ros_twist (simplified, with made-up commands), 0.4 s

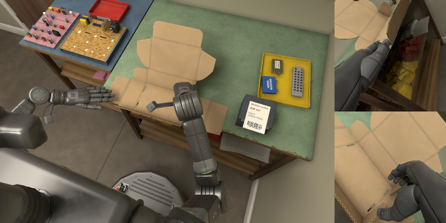R 440 -84 893, 3 2 -100, 91 41 4, 66, tips 15 7 125, 21 87 126, 4 88 125, -13 88 122, -28 90 109. L 352 285 773, 17 -23 -96, -54 79 -29, 30, tips 56 -104 74, 27 -144 97, 5 -154 102, -17 -145 97, -39 -121 88. Base. Camera 88 -228 1621, 37 22 -90, 36 -93 -7

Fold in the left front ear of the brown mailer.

right_twist: {linear: {x: 0.070, y: 0.072, z: -0.175}, angular: {x: -0.03, y: 0.04, z: -0.16}}
right_gripper: {position: 0.066}
right_thumb: {thumb_x: 0.000, thumb_y: 0.000, thumb_z: 0.000}
right_index: {index_x: 0.000, index_y: 0.000, index_z: 0.000}
right_middle: {middle_x: 0.000, middle_y: 0.000, middle_z: 0.000}
right_ring: {ring_x: 0.000, ring_y: 0.000, ring_z: 0.000}
right_little: {little_x: 0.000, little_y: 0.000, little_z: 0.000}
left_twist: {linear: {x: -0.153, y: -0.036, z: 0.011}, angular: {x: 0.00, y: -0.01, z: -0.16}}
left_gripper: {position: 0.030}
left_thumb: {thumb_x: 0.000, thumb_y: 0.000, thumb_z: 0.000}
left_index: {index_x: 0.000, index_y: 0.000, index_z: 0.000}
left_middle: {middle_x: 0.000, middle_y: 0.000, middle_z: 0.000}
left_ring: {ring_x: 0.000, ring_y: 0.000, ring_z: 0.000}
left_little: {little_x: -0.001, little_y: -0.003, little_z: -0.003}
cmd_vel: {linear: {x: 0.000, y: 0.000}, angular: {z: 0.000}}
